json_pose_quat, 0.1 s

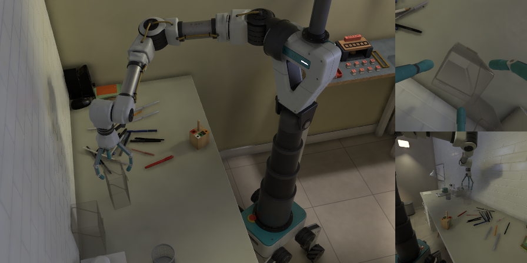R 633 -319 212, 1 0 -100, 28 96 1, 98, tips 0 -55 200, 48 28 199, -48 28 199. Base. Camera 1093 722 1554, -44 -53 -72, -77 64 0
{"arm": {"position": [0.633, -0.319, 0.212], "rotation": [0.003, 0.144, 0.990, 0.003], "gripper": 0.098, "thumb": [0.000, -0.055, 0.200], "index": [0.048, 0.028, 0.199], "middle": [-0.048, 0.028, 0.199]}, "base": [0.000, 0.000, 0.000]}

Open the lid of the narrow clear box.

{"arm": {"position": [0.633, -0.319, 0.233], "rotation": [0.001, 0.144, 0.990, 0.003]}}
